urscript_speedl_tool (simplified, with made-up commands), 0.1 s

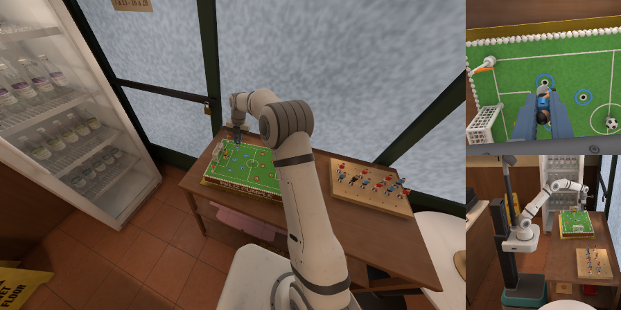R 26 548 626, 0 100 0, 96 0 -29, 12. Base. Camera 679, 0 72 69, 100 0 0

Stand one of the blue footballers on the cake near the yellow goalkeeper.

speedl(in_tool([-0.001, 0.010, 0.032, 0.00, 0.00, 0.00]), a=5)
rq_move(233)
set_base([0.000, 0.000, 0.00])
